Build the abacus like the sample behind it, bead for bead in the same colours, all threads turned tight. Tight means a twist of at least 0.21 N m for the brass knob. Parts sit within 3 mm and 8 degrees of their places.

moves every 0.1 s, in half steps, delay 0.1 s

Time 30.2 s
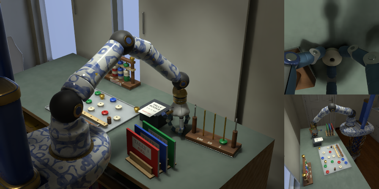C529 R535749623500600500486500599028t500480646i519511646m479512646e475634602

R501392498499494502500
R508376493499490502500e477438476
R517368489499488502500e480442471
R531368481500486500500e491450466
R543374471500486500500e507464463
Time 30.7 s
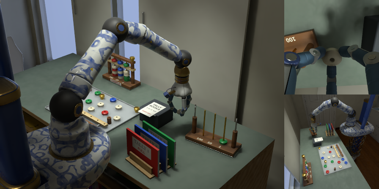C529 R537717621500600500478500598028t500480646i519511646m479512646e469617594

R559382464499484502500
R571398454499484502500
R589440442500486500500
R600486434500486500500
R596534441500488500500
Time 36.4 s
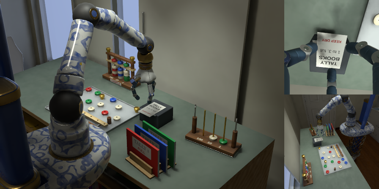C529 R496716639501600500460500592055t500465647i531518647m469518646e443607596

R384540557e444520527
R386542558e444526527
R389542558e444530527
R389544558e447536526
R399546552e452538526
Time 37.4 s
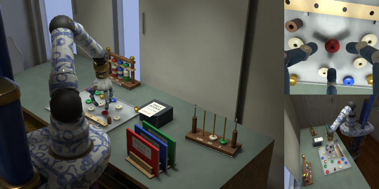C529 R448740664500600500460500592055t500465647i531518647m469518646e419623610

hold
hold
hold
R500518500t500504500i497498500m502499500
R502538501t500506500i495497500m504497500
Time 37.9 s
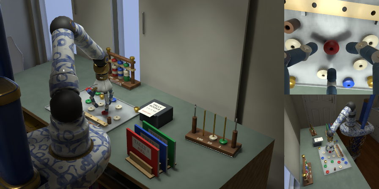C529 R448741664500600500460500592054t500466647i530518647m469518646e419624610

R504544502t500506500
R502538501t500506500i495497500m504497500
R500524500t500506500i495497500m504498500
Rt500506500i495497500m504498500
Rt500506500i495497500m504498500
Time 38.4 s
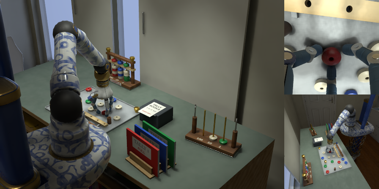C529 R448750664500600500460500592037t500475647i523513647m475514646e421629613

Rt500506500i495497500m504498500
Rt500506500i495497500m504498500
Rt500504500i498499500m504498500
Rt500503498i496497498m503498499
Rt500507496i490494495m508495496
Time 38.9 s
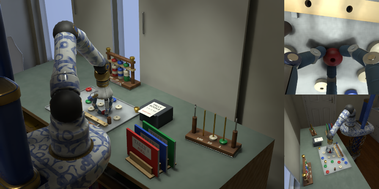C529 R448749664500600500460500592030t500480648i520512648m478513647e421628613

Rt500511494i485491492m513492493
Ri485491492m514493493
R501496498m513493494
R504478497m513494495
R513458493
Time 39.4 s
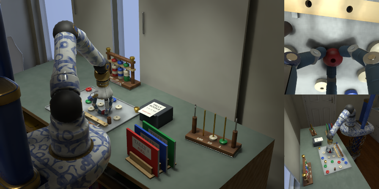C529 R448749664500600500460500592027t500481646i519511647m479512646e421628613

R538448480
R568444467e530458478
R590444456e541458475
R600444450e551458473
R604446447e554462472
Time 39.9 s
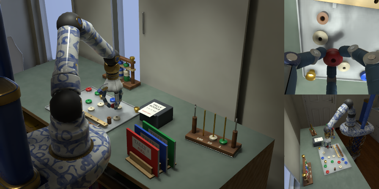C529 R466734655500600501460499592027t500481646i519511647m479512646e429616606

R608446448e554468472
R609448446e554474472
R609450446e553478474
R609452446
R609454446
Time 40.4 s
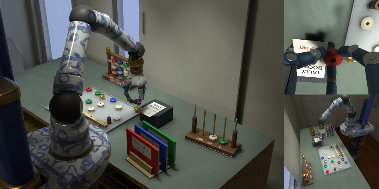C529 R494720641500600501460499592027t500481646i519511647m479512646e443609598

R609458446
R611458447
R612458445e555504482
R610460444e554510484
R610460444e560514483
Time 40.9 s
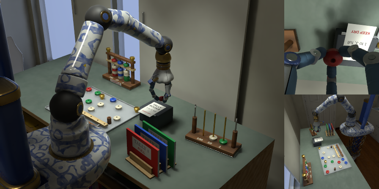C529 R522709626500600500460500592027t500481646i519511647m479512646e458609593

R612464445e565520481
R615470444e571528482
R614480446e574536481
R606492448e574542481
R591504454
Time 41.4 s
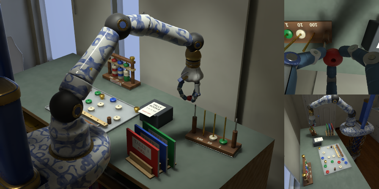C529 R551703612499600500460500592027t500481646i519511647m479512646e477617588

R563516468
R537522482
R515516493
hold
R500500500
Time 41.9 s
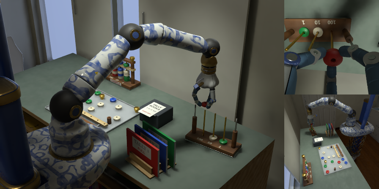C529 R561707607500600500460500592027t500481646i519511647m479512646e485623585

Rt500510496m514495494
R500502500
R500512500
R500524500500498500500
R500528500
R498526499
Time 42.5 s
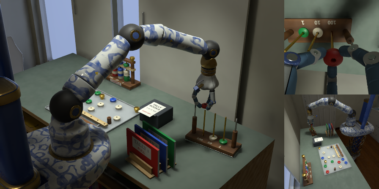C529 R561709607500600500460500592027t500482646i519511647m480513646e485624586

R498526499
R500532500
R500546500
R500558500m512493494
R500564500
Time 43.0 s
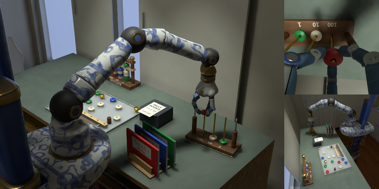C529 R561718607500600500459500591027t500482646i520511647m480513646e487627587

R500562500
R498552499e505528512
R498536499e503520511
R499518502
R500506500
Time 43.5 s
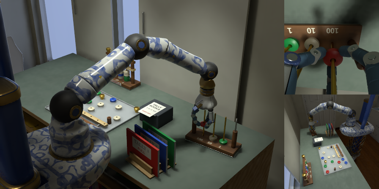C529 R560732607500600500459500591027t500481646i519511646m480512646e489634589

hold
hold
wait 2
Rt500505498i492496497m507497498
R500498500t500501500i499500500m501500500
R500496500t500499500i501500500m499500500
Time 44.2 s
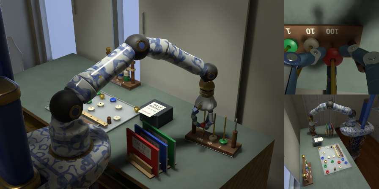C529 R560733607500600500459500591027t500481646i519511647m480512646e489634589

Rt500498500i501501500m499501500
Rt500498499i502501499m498501499
R500494500t500497500m498501500
R498472499t500490500i507504500m492504500
R498448499t500486500i509505500m490506500
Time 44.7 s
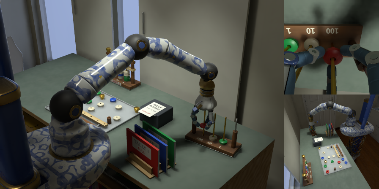C529 R561732607500600500459500591033t500478646i522512646m477513646e489634589

R500418500m492505500
R503398499m497502501
R500394500
R494406503
R470436518e466466504
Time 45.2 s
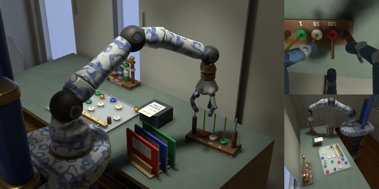C529 R560711607500600500460500591055t500464646i530517646m468518647e485624586

R440468535
R413492555
R396504564
R387514568
R384518571e424476527
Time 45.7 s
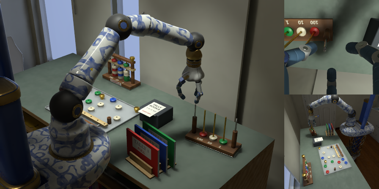C529 R544703617500600500460500591055t500464646i531518646m469518647e472614589

R383520573e426484528
R383522573e429488525
R384522571e436492522
R384524571e437498523
R384526571e439504524
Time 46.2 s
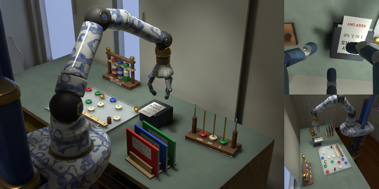C529 R514708636501600500459500591055t500464646i531518646m469518647e453609595

R384526571
R385528569
R386528570
R385530572
R385530569e443532530
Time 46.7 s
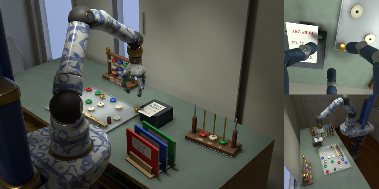C529 R481716657501600500460500591055t500464646i531518646m469518647e435613603

R384532571e443538530
R386532570e447542530
R386534570e450548529
R389534569e452552529
R387536568e456560531
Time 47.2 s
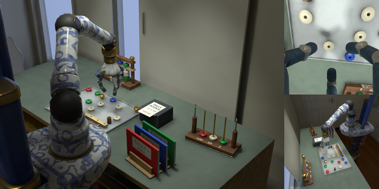C529 R452725675501600500460501591055t500464646i531518646m469518647e421624611

R389538569e460568528
R400542562e467574527
R414544553501500503500
R445546534
R474544518
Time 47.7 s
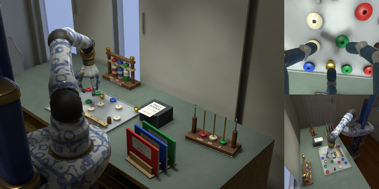C529 R428734690500600499460501591055t500464646i531518646m469518647e414640616

R494526506
hold
hold
R501500498
hold
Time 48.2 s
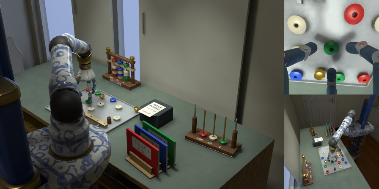C529 R425740692500600500460500591055t500464646i531518646m469518647e413645618

hold
R502518501t500502500i498499500m503498499
R503536504t500504500i496498500m505497499
R503544504t500504500m505497500
R502538501t500504500i496498500m504498500
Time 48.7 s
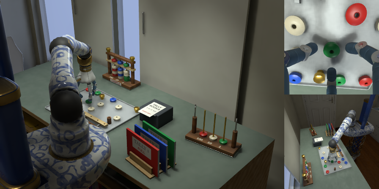C529 R425744693500600500460500591052t500466646i529517646m471517646e414648619

R501524498t500504500i496498500m504498500
Rt500504500i496498500m504497500
Rt500504500i496498500m504498500
Rt500504500i496498500m504498500
Rt500504500i496498500m504498500
